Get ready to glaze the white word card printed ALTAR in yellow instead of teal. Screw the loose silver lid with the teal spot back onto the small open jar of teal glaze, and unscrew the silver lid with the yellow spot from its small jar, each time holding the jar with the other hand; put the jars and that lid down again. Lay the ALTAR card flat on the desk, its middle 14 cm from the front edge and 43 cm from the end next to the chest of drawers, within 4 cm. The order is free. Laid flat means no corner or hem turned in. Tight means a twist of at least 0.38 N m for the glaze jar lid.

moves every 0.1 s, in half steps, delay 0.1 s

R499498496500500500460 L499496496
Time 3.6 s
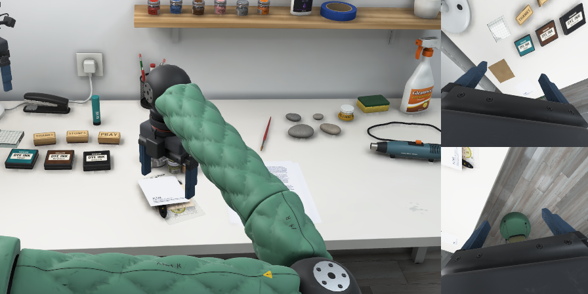C532 R484682512500600500577500437110e539648400 L362687626500600500577500436110e248647573

R501504506502496498460 L509496491
R503514520506490497460 L524496482
R506526538509482495500 L542496471
R510536551513474492460 L561496459
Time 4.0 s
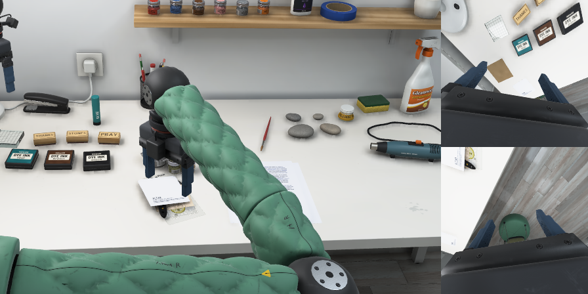C532 R484685516502600503582500442070e539649402 L367687623500600500577500436110e251649574

R509542559515470490460 L575498450
R507544562517470491476 L581500447500502500500
R505546564519468491500 L587504445500508500500
R507544564519468493500 L587508449500514500460e585528526
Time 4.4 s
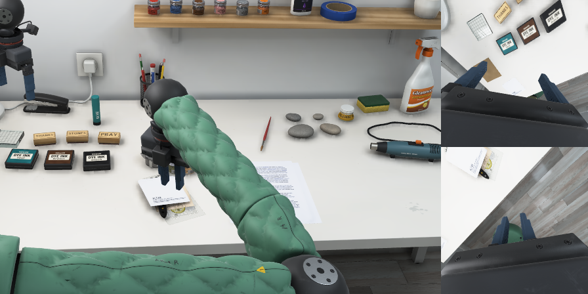C532 R486695530506599515592500462025e537654408 L384688613500600500576500435110e264654579

R506544566519468495500 L592514452500520500460
R508544566518468495500e488524526 L591520458500526500460
R504544564519468495500e488522526 L585526463500530500460
R504542566520468497500e485530524 L580528470500534498460
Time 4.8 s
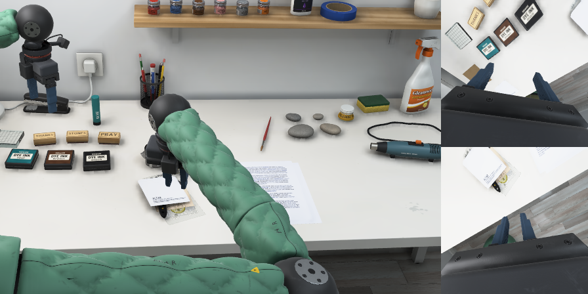C532 R487705544504596529599500485025e535658412 L403692604499600500563500422070e280660583

R504544564520468499500e483536525 L573530475502536498460
R504544564520468499500 L568530480502536500460
R503542562520470501500 L560530483500534500460
R504542564520470501500 L558530485500536500500
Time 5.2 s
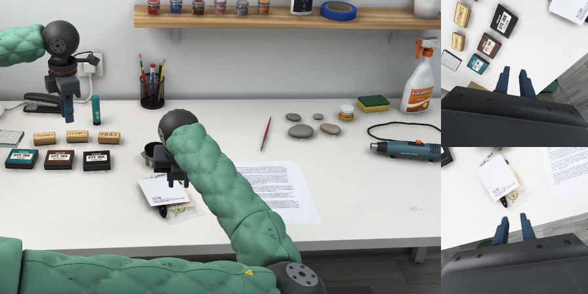C532 R488715559496591542600500508025e532665416 L417700600499600500540500408000e294664585

R502544564521468503500 L557532487500536498500
R499544563519468503500 L559532487500536498500
R500546555515474504500 L557530487502536500500
R497548547513480504500 L556530485502536500500
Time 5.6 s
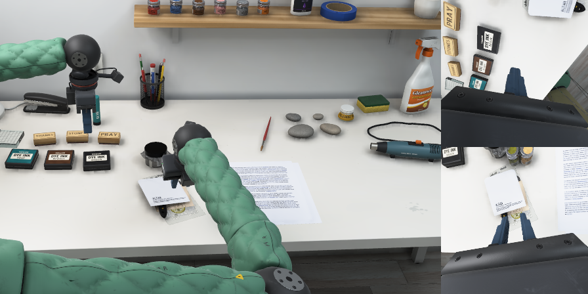C532 R488725572484585551595500530025e527672421 L430707598500600500514500401000e305668585

R497552537510486502500e474532532 L558530485500536500500
R496552525506492501500 L559530487500536500500
R496542517 L556530485502536500500
R494534511 L556532485502536498500
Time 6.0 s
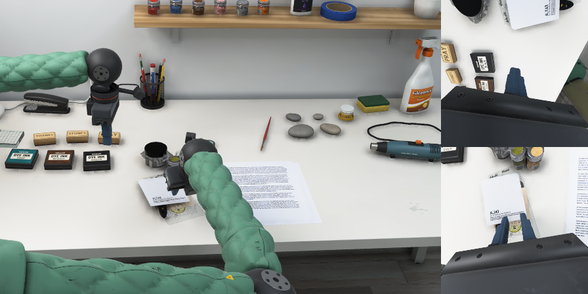C532 R487737579479582553593500537025e523678426 L442715596499600500487500401000e317670584

R497522505 L556532485500536498500e566510492
L555530488500536500500e568506492
L559530487502536500500e569506490
L559532487502536500500
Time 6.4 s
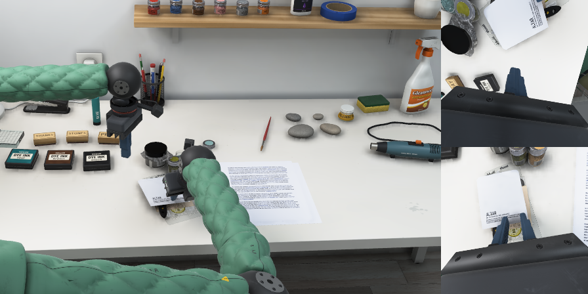C532 R487740580479582553593500537025e522679427 L455722594500600500461500408000e328671583

L555536488500536500500
L551540488500532498500
L539546488500524498500
R498496498 L525554492500516500500
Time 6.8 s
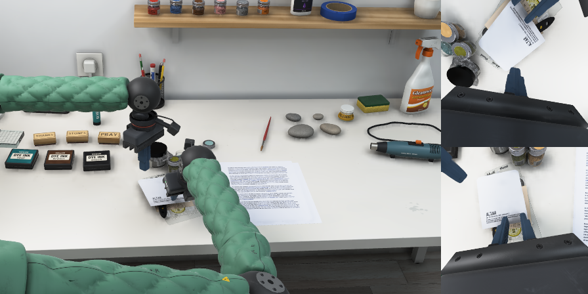C532 R487740580479582553593500536025e522679427 L466732592500600499441500420000e339674580

L510548497502508500500
L504536497
L500520498
L498506498
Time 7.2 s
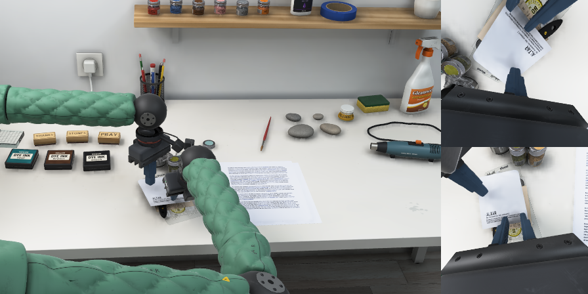C532 R487740580479582553593500536025e522679427 L467740592500600500438500422000e341677578

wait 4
R498496498
R497494496 L498494498
hold
hold
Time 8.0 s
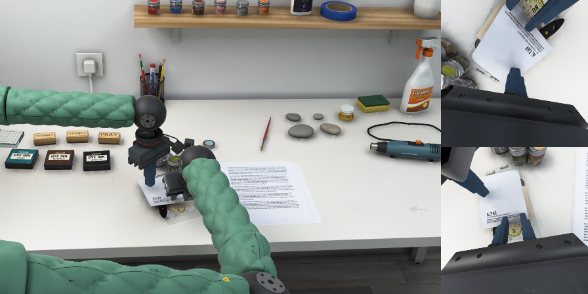C532 R487740580479582553593500536025e522679426 L467740592500600500438500422000e341677578

R498496498
hold
R498498500
R498504500 L498496498
R498510500
R498510500502500502500
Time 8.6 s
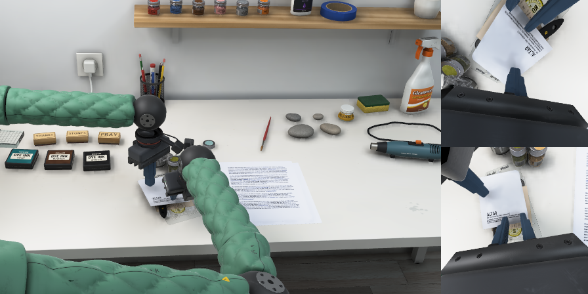C532 R487741580479582553593500537025e522680427 L467740592500600500438500422000e340677579

R498508500
R500506498500500500500
hold
hold
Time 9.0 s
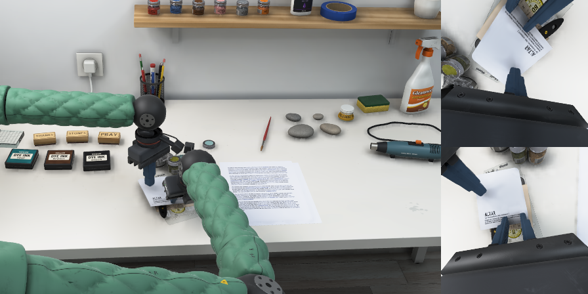C532 R487743580479582554593500537025e521681427 L467740592500600500438500422000e340677579

R498498498
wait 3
R498498498
R498500498
hold
R500500498
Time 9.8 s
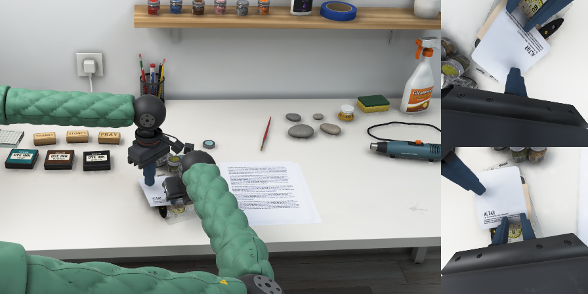C532 R487743580479582554593500537025e521681427 L467740592500600500438500422000e341677579

hold
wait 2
R498498498
R498500498
hold
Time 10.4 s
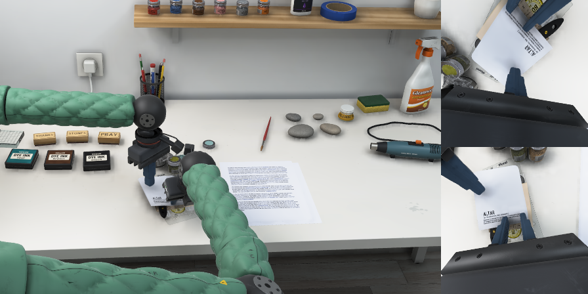C532 R487744580479582554593500537025e521682427 L467740592500600500438500422000e341677579

hold
hold
R498500498
hold
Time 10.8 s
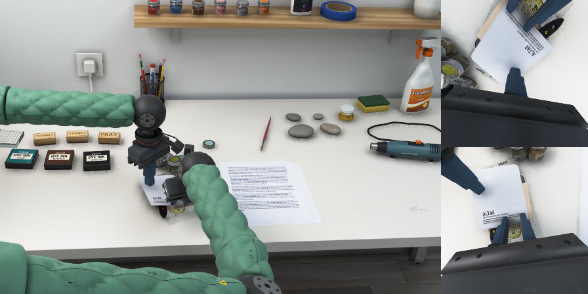C532 R487744580479582554593500537025e521682427 L467740592500600500438500422000e341677578

hold
R500498498
R500500498
hold
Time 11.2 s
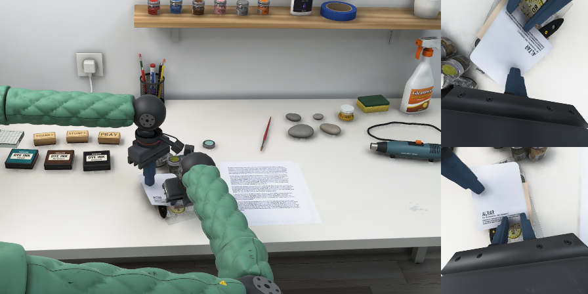C532 R487744580479582554593500537025e521682427 L467740592500600500438500422000e341677578

hold
hold
R498500498 L500510498
L498522498
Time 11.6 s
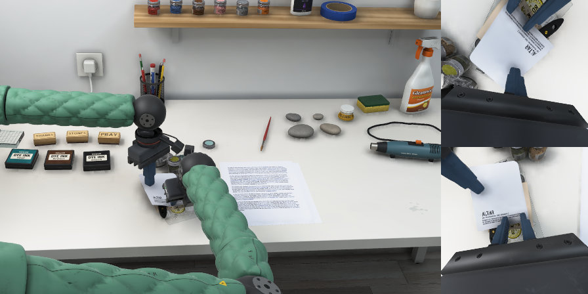C532 R487745580479582554593501537025e521682427 L467741592500600500438500422000e341677578

L491526495
L483518492
L472510488
L465504483
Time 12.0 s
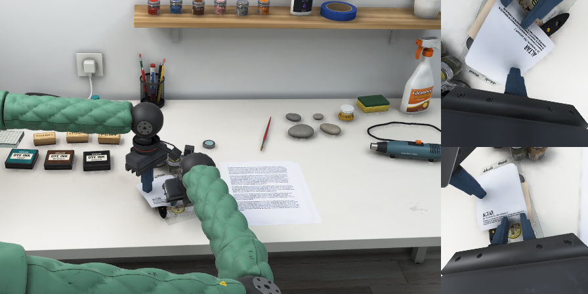C532 R487745580478582554593501537025e521682427 L464746590500600500438500422000e337680578

L459504482e474504504
R500502498 L455504480
L446502476
R498500498 L439498471
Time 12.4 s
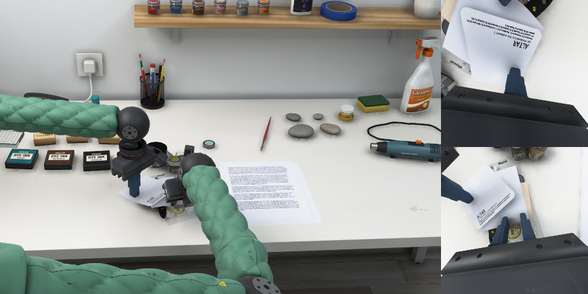C532 R487745580478582554593501537025e521682427 L454747586500600501438501422000e328680579

L431496470
L429498468
L426498467
L428496466
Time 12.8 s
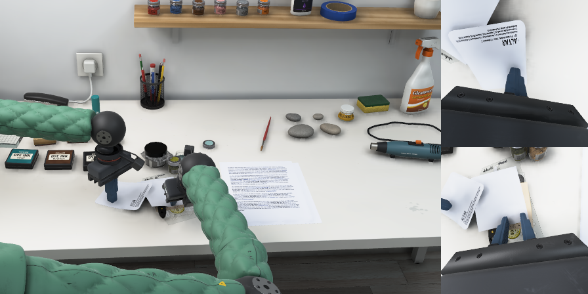C532 R487745580479582554593500537025e521682427 L439747579500600501438501422000e313681580

L428498466
L428498466e443494498
L429498468
L430498468
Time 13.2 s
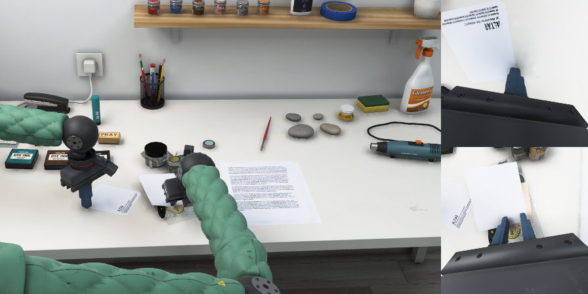C532 R486745580479582554593500537025e521682427 L424747572500600501438501422000e298679579

L437498469
R500502498 L448496473
L458498478
L471498484
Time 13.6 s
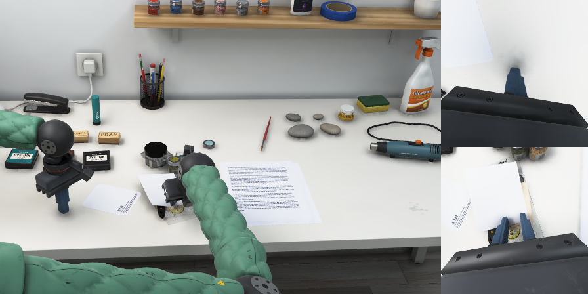C532 R486745580479582554593500537025e521682427 L412747567500600500438501422000e287678578

L487496492
hold
hold
hold
R499500496
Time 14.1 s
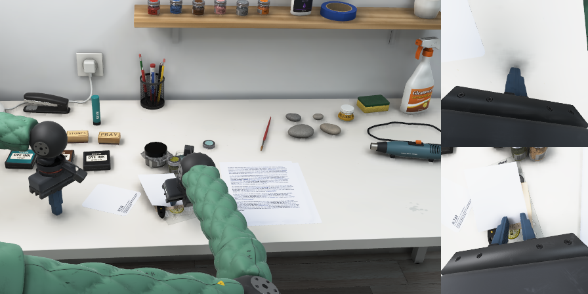C532 R486745580479582554593500537025e521682427 L410747566500600500438500422000e285678578

hold
L502498498
R500500498
hold
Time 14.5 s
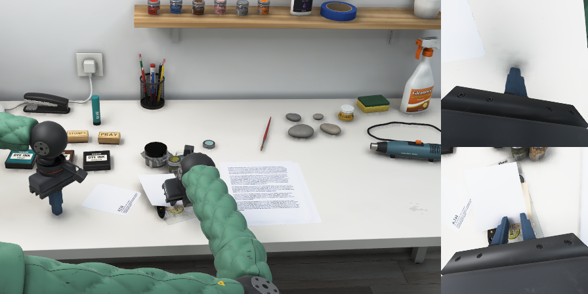C532 R486745580479582554593500537025e521682427 L410747566500600500438500422000e285678578

hold
L510486502
L522476509
L541476518
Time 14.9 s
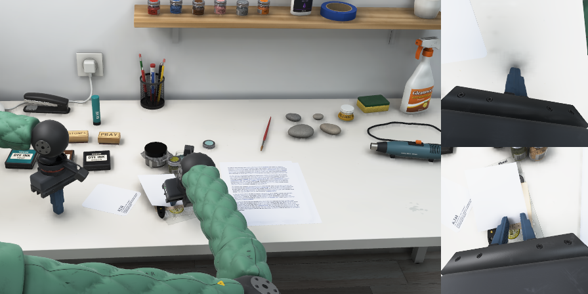C532 R487745580479582554593500537025e521682427 L413745567500600500438500422000e287677578

L556484526
L572490534
L578496537e584506508
R500502498 L576496535
